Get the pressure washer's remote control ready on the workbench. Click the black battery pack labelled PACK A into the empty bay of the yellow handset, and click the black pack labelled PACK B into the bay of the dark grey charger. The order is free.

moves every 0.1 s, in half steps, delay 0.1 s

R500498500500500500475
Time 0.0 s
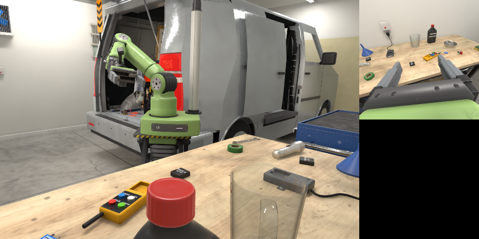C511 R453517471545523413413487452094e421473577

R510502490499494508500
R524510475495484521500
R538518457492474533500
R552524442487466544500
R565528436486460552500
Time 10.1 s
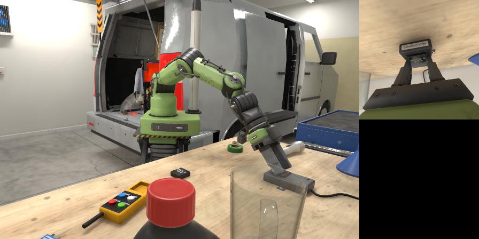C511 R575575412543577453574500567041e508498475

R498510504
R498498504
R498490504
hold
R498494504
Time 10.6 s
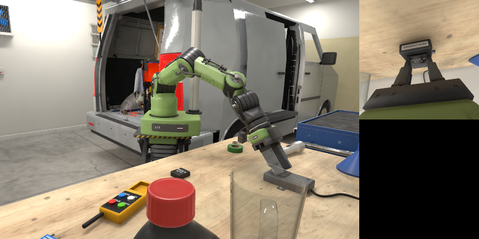C511 R575575412541579455574500567040e508497476

hold
hold
R498494504499500498528
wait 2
R497496502500500500500
hold
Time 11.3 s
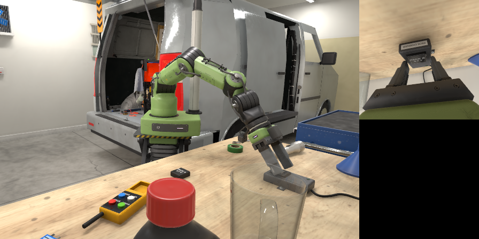C511 R575575412542579454574500568063e508497476

hold
R492486503500502500500
R482462503500506500500
R461444504500520500500
R434436504500538500500e475444516
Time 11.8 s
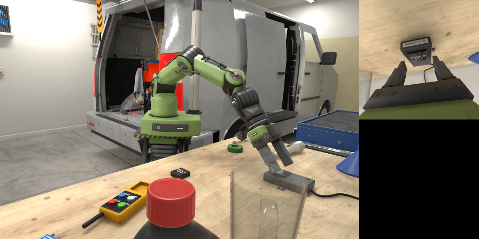C511 R574572412541579454575500566068e507494476

R409446507500556500500e476448518
R390468508501568502500
R381486507501572502500
R380494508500574500500
R377496511500576500500
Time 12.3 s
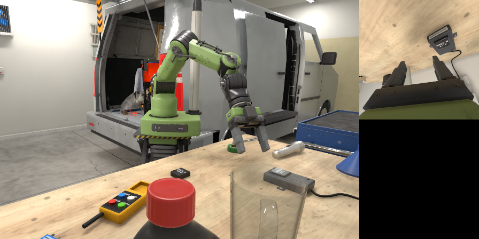C511 R550561413513579440598500521068e502482481

R376496513501576502500
R376500516503576500500
R376502516502576499500
R380512518500572500500
R393528519501562502500
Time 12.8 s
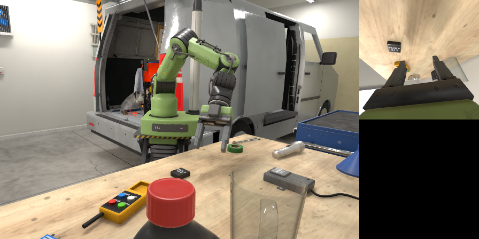C511 R517561416473580446589499454068e501481481

R417540516501544502500e504526485
R451544508500524500500e506522488
R479534505e504518492
R492518503
R497506502
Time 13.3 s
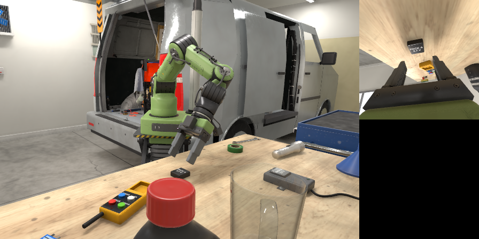C511 R500571418456580459568500427068e501486478

R497498502500500500500
hold
hold
R494512499
R490528497
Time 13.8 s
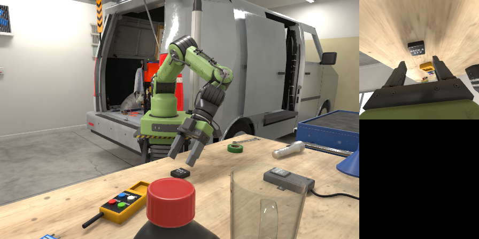C511 R499572418456580459568500427068e501487478

R492532499500502500500
R496526501
R498514501
R498504501
hold
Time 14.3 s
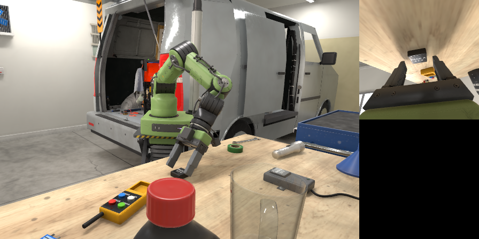C511 R498579417456580459568500426068e501492476

hold
R498498504500500500460
R498498504500500500460
R498498501500500500460
R498496501500500500460
R500498503500500500460
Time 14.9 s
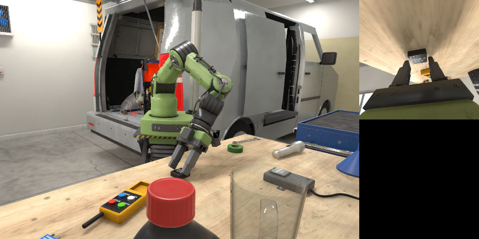C511 R498579417455580459568500426041e501492476

R498498504500500500490
R497494502500500500490
R496478498500498500490
R494456495
R485434486499494498500
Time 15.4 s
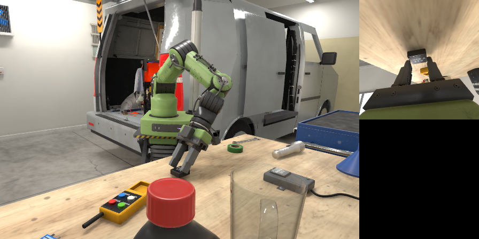C511 R498576417456580459568500427040e501491476

R476424473499490498500
R458432449500484500500
R444450430500476500500
R434470417500472500500
R432484413500470500500
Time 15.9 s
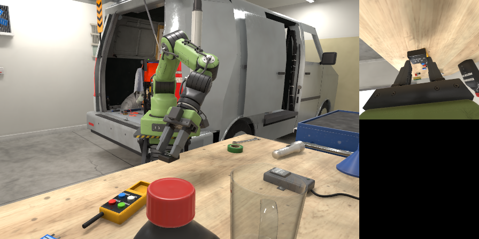C511 R488561404462580453578500438040e493482478

R438506422497472500500
R446524433497476500500
R465536456499486498500
R481538477500494500500
R492528493
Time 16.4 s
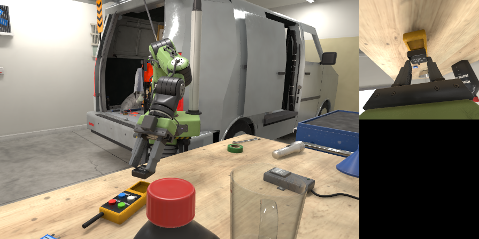C511 R475566386472580447589500454040e483490473

R497516500
hold
hold
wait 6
R498504504
R498512504
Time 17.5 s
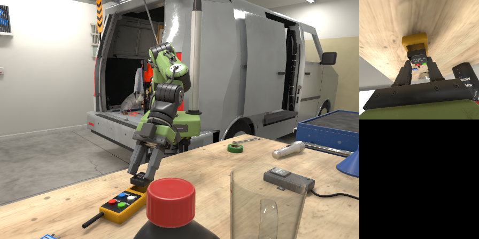C511 R475569386472580447589500454040e483494472

R498514504
R498510504
R498508504
R497512502
R497520502
